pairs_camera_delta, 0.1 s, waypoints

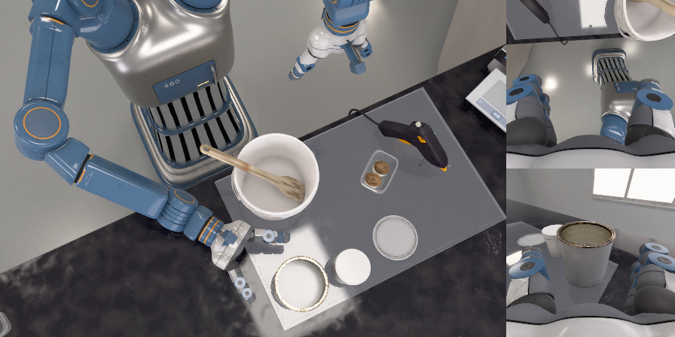R 23 202 952, 85 52 -7, -52 82 -24, 115, tips 0 -72 116, 15 71 117, -15 70 117. L 147 -213 872, 0 28 96, -90 41 -12, 115, tips 0 72 116, 15 -71 117, -15 -71 117. Camera 1098, 0 -28 -96

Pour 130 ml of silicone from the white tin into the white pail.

R: position x=+20 y=+15 z=+16 rotation rx=-0.3 ry=-0.4 rz=-0.1 thumb thumb_x=+0 thumb_y=+0 thumb_z=+0 index index_x=+0 index_y=+0 index_z=+0 middle middle_x=+0 middle_y=+0 middle_z=+0 | L: position x=+1 y=+0 z=+0
